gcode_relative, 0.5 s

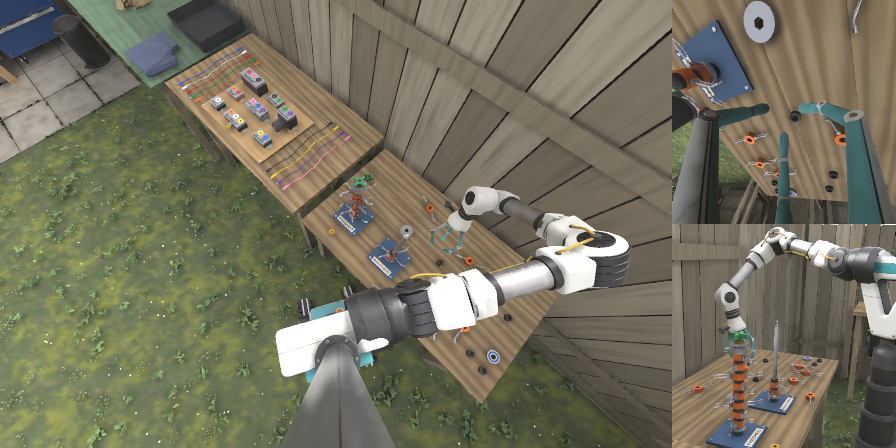R 229 -536 115, -21 20 -96, -39 -91 -10, 52, tips 0 -32 200, 28 16 200, -28 16 199. Base. Camera 46 -27 1163, 35 -9 -93, -27 -96 -1

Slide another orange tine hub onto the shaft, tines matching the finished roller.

G91 G1 X-58.5 Y-89.4 Z-26.4 A-0.9 B-1.1 C4.9 S51.7
